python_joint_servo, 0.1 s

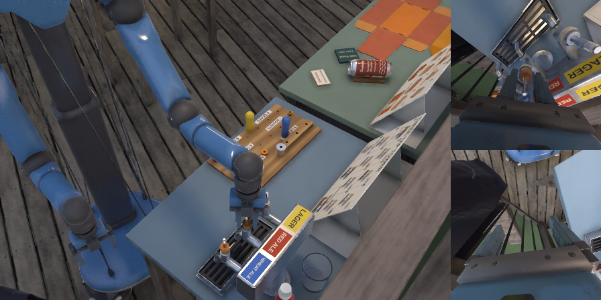R joints -7 9 104 0 -113 7, 478 -165 150, 0 0 -100, 0 100 0, 94. L joints 3 43 65 5 -102 -39, 692 231 241, 11 -9 -99, 60 80 0, 36. Torso joints 833. Base. Camera 1244 -154 1341, -56 33 -76, 54 84 -4
right.servo_j([-0.127, 0.159, 1.812, 0.000, -1.971, 0.128])
right.gripper.move(0.094)
left.servo_j([0.059, 0.757, 1.130, 0.094, -1.783, -0.679])
left.gripper.move(0.036)
torso.move(0.833)
base.move(0.000, 0.000, 0.000)

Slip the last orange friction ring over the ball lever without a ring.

left.servo_j([0.057, 0.762, 1.143, 0.094, -1.801, -0.675])
